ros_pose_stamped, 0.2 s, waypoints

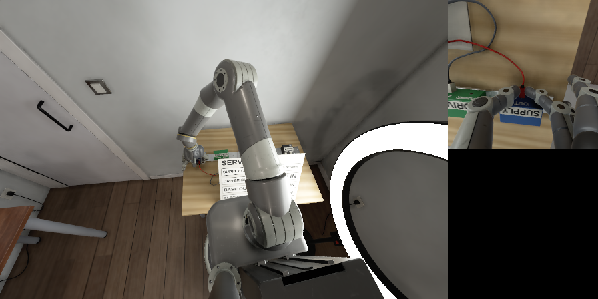R 500 211 43, -1 -7 -100, 8 99 -7, 7, tips 0 -18 175, 30 95 176, 0 12 178, -30 94 176. Base. Camera 7 144 940, 52 -10 -85, -19 -98 0
pose: {position: {x: 0.5000, y: 0.2111, z: 0.0425}, orientation: {x: -0.041, y: -0.999, z: 0.035, w: 0.003}}
gripper: {position: 0.0071}
thumb: {thumb_x: 0.0000, thumb_y: -0.0182, thumb_z: 0.1753}
index: {index_x: 0.0303, index_y: 0.0949, index_z: 0.1760}
middle: {middle_x: 0.0000, middle_y: 0.0123, middle_z: 0.1775}
ring: {ring_x: -0.0303, ring_y: 0.0942, ring_z: 0.1759}
base: {forward: 0.0000, left: 0.0000, turn_left: 0.000}

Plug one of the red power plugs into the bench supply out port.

pose: {position: {x: 0.5091, y: 0.2105, z: 0.0424}, orientation: {x: -0.041, y: -0.999, z: 0.034, w: 0.001}}
gripper: {position: 0.0000}
thumb: {thumb_x: 0.0000, thumb_y: 0.0016, thumb_z: 0.1664}
index: {index_x: 0.0303, index_y: 0.0948, index_z: 0.1760}
middle: {middle_x: 0.0000, middle_y: -0.0150, middle_z: 0.1644}
ring: {ring_x: -0.0303, ring_y: 0.0943, ring_z: 0.1758}
base: {forward: 0.0001, left: 0.0000, turn_left: 0.000}
